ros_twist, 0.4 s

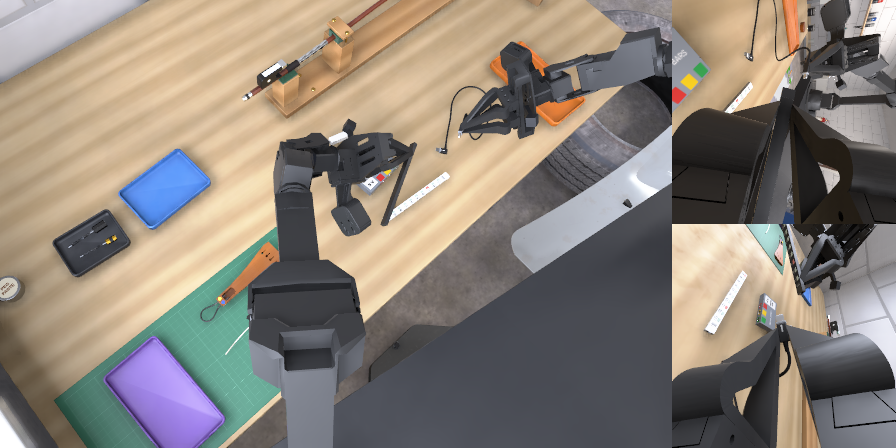R 433 -57 115, 22 90 -37, 33 28 90, 8. L 437 68 116, -23 -90 -37, -37 -27 89, 11. Camera 189 426 841, 26 -26 -93, -53 -84 9

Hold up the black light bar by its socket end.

right_twist: {linear: {x: 0.027, y: 0.038, z: 0.007}, angular: {x: 0.43, y: -0.44, z: 0.24}}
right_gripper: {position: 0.000}
left_twist: {linear: {x: -0.051, y: -0.046, z: 0.016}, angular: {x: -0.43, y: 0.44, z: 0.27}}
left_gripper: {position: 0.006}
